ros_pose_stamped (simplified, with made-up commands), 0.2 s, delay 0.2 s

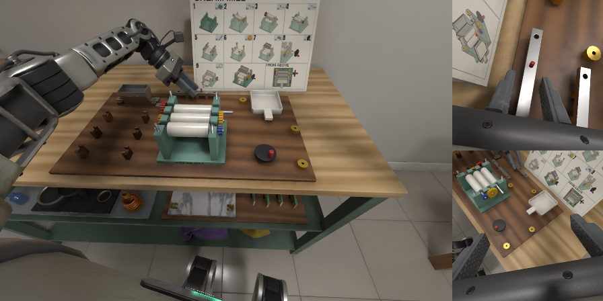R 420 -173 1146, 40 64 -66, 91 -31 26, 110. L 616 259 841, 14 -63 -77, -98 -21 0, 34. Base. Head 14 50. Camera 115 19 1166, 62 16 -77, 24 -97 0
right_pose: {position: {x: 0.4198, y: -0.1733, z: 1.1461}, orientation: {x: -0.707, y: -0.573, z: -0.393, w: 0.134}}
right_gripper: {position: 0.1100}
left_pose: {position: {x: 0.6161, y: 0.2591, z: 0.8406}, orientation: {x: 0.731, y: -0.591, z: 0.266, w: 0.214}}
left_gripper: {position: 0.0336}
base: {forward: 0.0000, left: 0.0000, turn_left: 0.000}
head: {pan: 0.245, tilt: 0.872}

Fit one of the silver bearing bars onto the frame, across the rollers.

right_pose: {position: {x: 0.4198, y: -0.1734, z: 1.1461}, orientation: {x: -0.707, y: -0.573, z: -0.393, w: 0.134}}
left_pose: {position: {x: 0.6164, y: 0.2581, z: 0.8406}, orientation: {x: 0.731, y: -0.591, z: 0.266, w: 0.214}}
left_gripper: {position: 0.0000}
